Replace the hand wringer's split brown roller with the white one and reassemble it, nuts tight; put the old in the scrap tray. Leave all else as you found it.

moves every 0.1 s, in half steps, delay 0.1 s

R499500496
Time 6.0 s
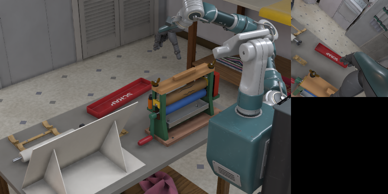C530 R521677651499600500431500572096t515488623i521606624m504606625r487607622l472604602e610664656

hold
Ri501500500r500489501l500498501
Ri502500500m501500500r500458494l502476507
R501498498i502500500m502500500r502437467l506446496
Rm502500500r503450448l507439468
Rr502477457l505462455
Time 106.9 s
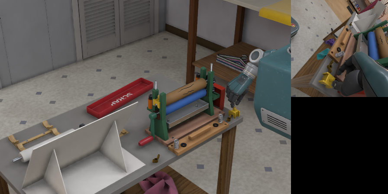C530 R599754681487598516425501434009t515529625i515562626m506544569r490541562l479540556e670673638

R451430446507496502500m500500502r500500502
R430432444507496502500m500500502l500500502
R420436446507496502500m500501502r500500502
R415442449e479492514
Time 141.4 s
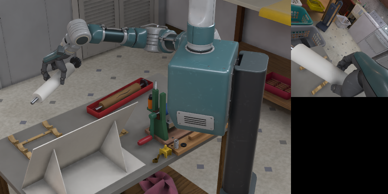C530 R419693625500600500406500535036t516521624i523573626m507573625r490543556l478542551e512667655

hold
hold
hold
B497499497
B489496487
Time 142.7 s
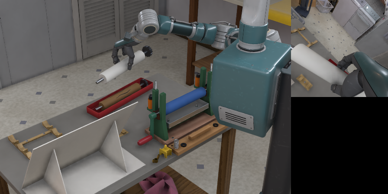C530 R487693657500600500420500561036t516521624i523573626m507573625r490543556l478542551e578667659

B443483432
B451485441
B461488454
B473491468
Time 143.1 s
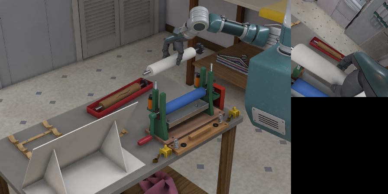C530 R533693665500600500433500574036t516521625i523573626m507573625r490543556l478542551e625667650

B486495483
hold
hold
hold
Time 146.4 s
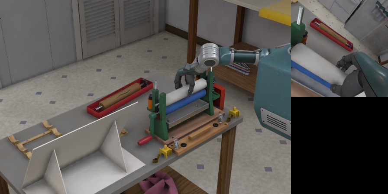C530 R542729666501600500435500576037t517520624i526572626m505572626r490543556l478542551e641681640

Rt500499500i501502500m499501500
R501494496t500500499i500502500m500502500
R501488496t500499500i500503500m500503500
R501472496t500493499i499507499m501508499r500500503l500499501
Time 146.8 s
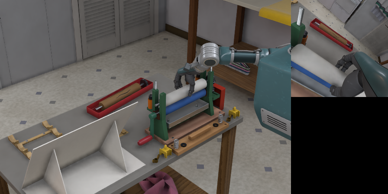C530 R542728666500600500435500576042t516517624i526575626m504575626r490543556l478542551e641681640

R500456498t499493500i498506500r500499504l501498505
R500448494502496500500t499497500i498502500m501504500r500498507l500499504
R503454487504490499500t499501500m501499500l500499503
R506464476506480499500t499503500r500500503l500500502
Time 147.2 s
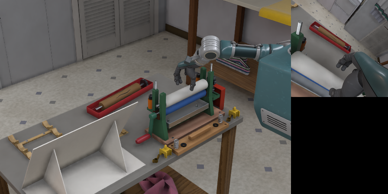C530 R542720665501600501433500575054t516511624i524580626m505582625r490541562l478540555e641678641

R509476463508472498500r500500502
R510486458508470498500r500500502l501500502
R508492467506478499500
R505496480504488499500l500500502
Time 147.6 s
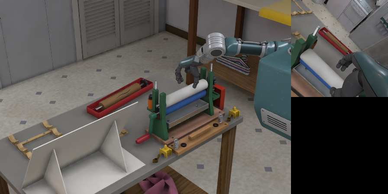C530 R544716659501600507420497560051t515514624i524579626m506580625r490541565l479540558e646676642

R501498489r500499501
R501500496500498498500l500500501
hold
R500498498500500500500
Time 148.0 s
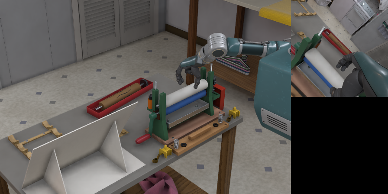C530 R544716658502600507419498558051t515514624i524579626m506580625r490540566l478540559e646676642

hold
R499498496t500498501i499504501m500495498
Rt500490501i496513501m499482489
Rt500481500i494521499m499469471
Rt500478498i493520497m500471458
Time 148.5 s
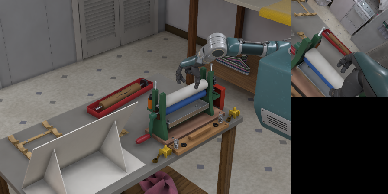C530 R544716658501600507419497559055t515508625i522589627m505567618r490540566l478540559e646676642

Rt500484498i494513497m501485465
Rt500491498i497506498m501495483
Rm501498493
Rm500499496
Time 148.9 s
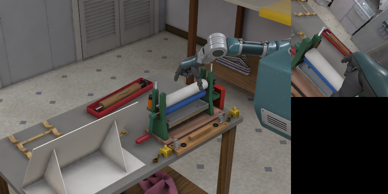C530 R544716658501600507419497559072t515488623i515606623m506544578r490540566l478540559e646676642

hold
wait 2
R501498496500498500500t500503501i500498501
R503498487502492500500t500512502i500487502
R506498474506484499500t500517502i500482502
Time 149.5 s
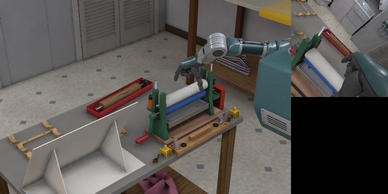C530 R544716658501600507419497558072t515488623i515606623m506543575r490540566l478540559e646676642

R510506448510470498500i500485501
R510516425514454497500t500510500i500489500
R505532406516440496500t500509500i500489500e522500497
R493542401518434498500t500511500i500489500e510504498
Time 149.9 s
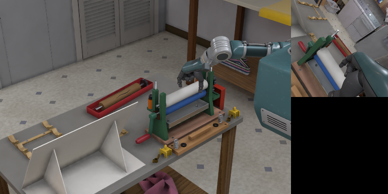C530 R546717649501599513409496541045t515505625i515586626m506543575r490540566l478540559e650676642

R481552400518430498500t500510500i500490500
R468556405519430495500t500509500i500495500
R456558414519430495500t500502499i500494499m500500499
R445560423520430497500t502520496i503476494m500500497r500501498l501500499
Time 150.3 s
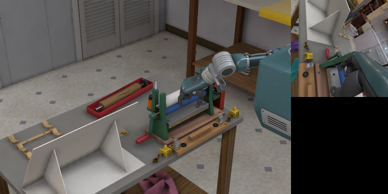C530 R542727631495597525400497493026t515517625i515574626m506543575r490540566l478540559e648678641

R438562435518430498500t500502500i499499500m500501500r500501500l501499501
R434564443518432498500t501513497i501491498m500500499r500500499l501500500
R436562459518438498500t499493501i498513502m500500502r500500501l500500501
R445558469516444498500i499508501
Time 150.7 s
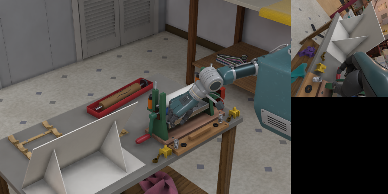C530 R530740617484593532415503447012t516527624i516565624m506544573r490541565l479539559e634681640

R465544482512458497500m500500501r500500501
R481530490508474498500
R495514495504488501500
hold
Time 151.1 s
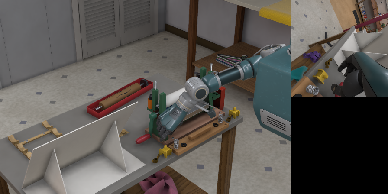C530 R521750613475591534436511424021t515522624i515572625m506543574r490540566l479539560e621680639

hold
hold
hold
R500514500t500505500i499496500
R500530502
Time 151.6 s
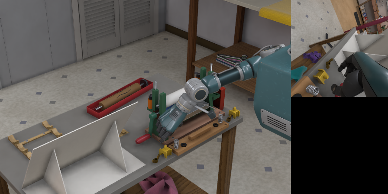C530 R521750613475591534436511424022t515521624i515572625m506543574r490540566l479539560e622681639

R500542502500502498500t500505500i500495500
R500542500t500504500i500495500
R500536498t500503500i500495500
R501526498t500503500i500495500e495504495
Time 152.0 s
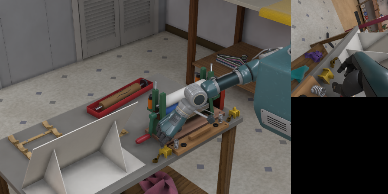C530 R521757614476591534436511424013t515527624i515568625m506543574r490540566l479539560e621684637

Rt500504500i500495500
R500502498i501495500
R499500496t500504500i501494500
Rt500504500i501494500
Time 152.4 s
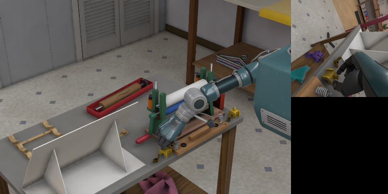C530 R521760614476591534436511424006t515531624i515562626m506543574r490540566l479539560e620684637

Rt500504500i500495500
Rt500504500i500494500
Rt500502500i500497499
Rt500503499i501495498m500500498r500500498l500500498
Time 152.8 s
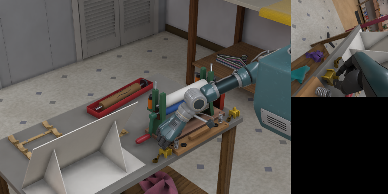C530 R521761614476591534436511424001t515534625i516557626m506543574r490540566l479539560e620684637

Rt501506498i501495498m500500497r500500497
R500492498t501508498i501493498m500500497l500500497
R500480498m500500497r500500497
R500456498
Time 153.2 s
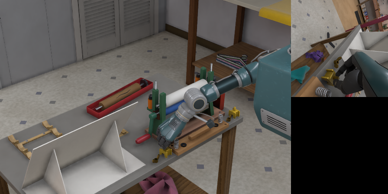C530 R521760614476591534436511424000t515535624i516556626m506544572r490540564l479539557e620684637

R501428498t500506499m500500498r500501498l500501498
R502404500
R503388503500502500500
R504382509
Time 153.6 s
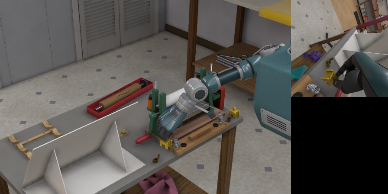C530 R521747614475591534436511424000t514535625i516555626m506544569r490541561l478540555e622679640

R505378513500504500500
R507380519
R509384527e514436521
R507388537500502498500
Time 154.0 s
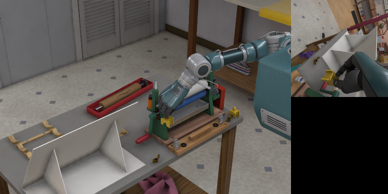C530 R522720618476591534434510426000t514535625i516555626m506544569r490541561l478540555e626665646

R504392548500504498500t502506498m500500499
R492404560
R481426571502502500500
R466458570502502500500
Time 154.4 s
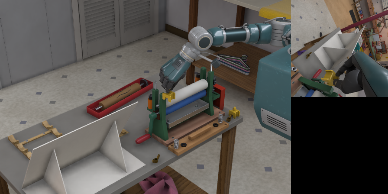C530 R522700629477591534433510427000t515535625i516555626m506544568r490541561l478540555e627655648

R456494563500502500500
R459518543500502500500
R476530520
R493522504
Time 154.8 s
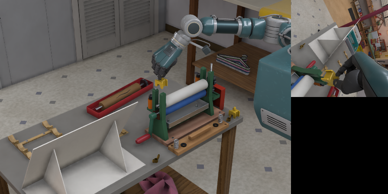C530 R515699641478591534432510428000t515535625i516555626m506544568r490541561l478540555e621656647

R500512498
hold
R499500496
hold
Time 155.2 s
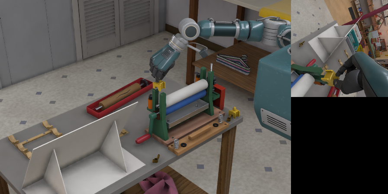C530 R515701642477591535432511428000t515535625i516555626m506544568r490541561l478540555e621657647

R501500496500502500500
R501500496499504502500
R501502496497506503500e509498502
R501504496495510505500
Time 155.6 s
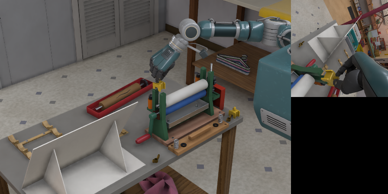C530 R514702641477591534430509429000t515535625i516555626m506544568r490541561l478540555e621657647

R500506494496512507500
R502516493496510507500
R501526496497508505500
R501540498
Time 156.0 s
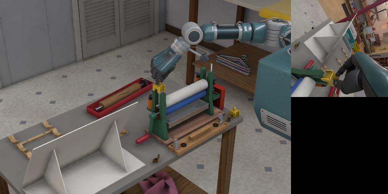C530 R515705641476591533425504434000t515535625i516555626m506544568r490541561l478540555e624659647

R499550496
R499554496
R501552496
R501540496
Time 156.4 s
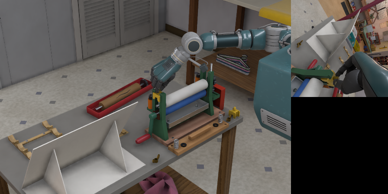C530 R515714641476591533424504435000t515535625i516555626m506544568r490541561l478540555e624663646

R501526496
R499512496
hold
hold
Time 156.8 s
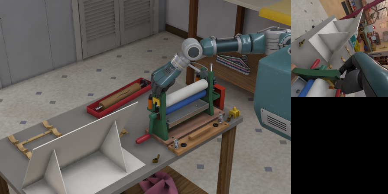C530 R515719641476591533424504435000t515535624i516554626m506544568r490541561l478540555e624666645

R501502498t502505499i501497499
R501500498t501502500i500499500
Rt500499500i500501500
Rt500498500i500501500
R500494498t500498500i500502500
R500486498t500497500i500503500
R499466496t500495500i499508500m500500501r500500501l500500501
R501450496i499508500m500500502r500500502l500499502
